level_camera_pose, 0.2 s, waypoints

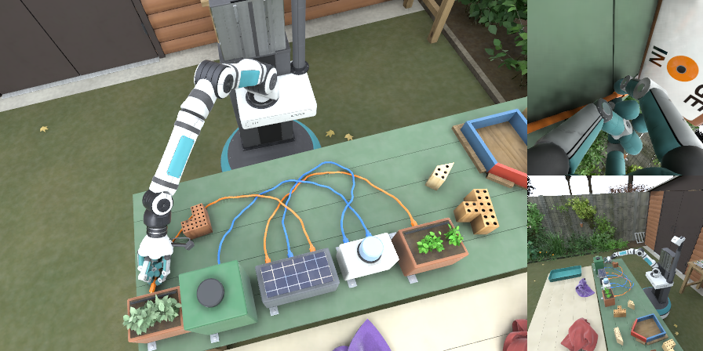R -435 1017 204, -16 64 -75, -68 -62 -39, 31, tips 0 30 95, 11 -3 147, 16 22 108, -7 11 149, 16 4 113. Base. Camera 1028, -9 88 47, 100 10 0
R391754301484564425432438461031t500500500i500500500m500500500r500500500l500500500 B500500500

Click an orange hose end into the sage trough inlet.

R391755301484565425432438461016t500498505i487502495m500501500r504490496l503502494
